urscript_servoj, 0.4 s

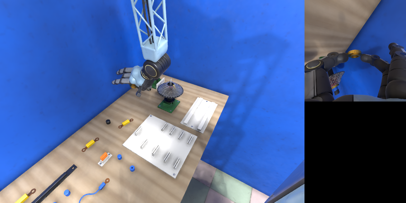R joints -10 75 -13 101 -14 -42 -24, 827 13 117, 70 9 -71, 43 74 52, 30, tips 0 -30 158, 30 99 175, 0 24 160, -30 95 176. Torso joints 856. Camera 184 282 597, 64 -39 -66, -53 -85 -1
servoj([-0.1713, 1.3055, -0.2215, 1.7702, -0.2513, -0.7359, -0.4169])
rq_move(204)
set_thumb([0.000, -0.030, 0.158])
set_index([0.030, 0.099, 0.175])
set_middle([0.000, 0.024, 0.160])
set_ring([-0.030, 0.095, 0.176])
set_torso([0.856])

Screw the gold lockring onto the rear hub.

servoj([-0.0808, 1.3248, -0.0898, 1.7854, -0.0990, -0.8266, -0.2456])
rq_move(229)
set_thumb([0.000, -0.025, 0.156])
set_middle([0.000, 0.018, 0.157])
